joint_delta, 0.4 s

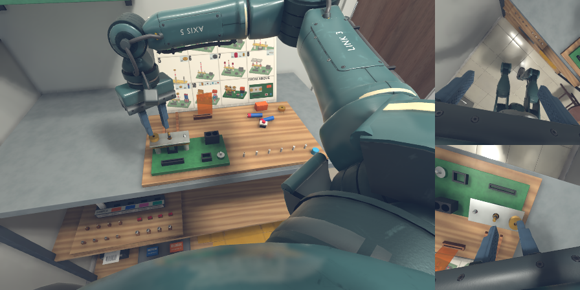R joints 108 40 -107 97 -77 83 57, 479 -182 117, 0 0 -100, 4 100 0, 33. L joints 147 40 -114 101 133 -98 55, 376 179 340, 0 0 -100, 0 -100 0, 110. Torso joints 333. Base. Head -40 46. Camera 91 -52 442, 53 -45 -72, -65 -76 0

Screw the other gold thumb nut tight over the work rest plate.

R510610507539483534268505 B500500500
